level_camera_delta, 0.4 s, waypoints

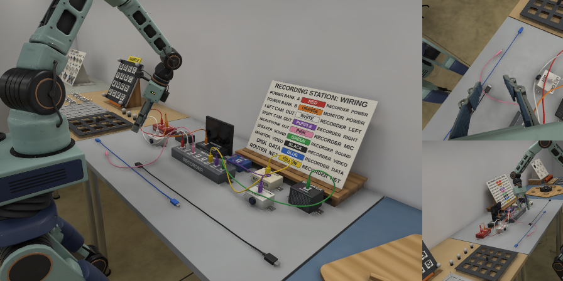R -266 372 1084, -46 89 2, 3 -1 100, 60. Base. Camera 533, 1 37 93, 100 -3 0

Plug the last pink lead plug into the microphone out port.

R440518513509549528500
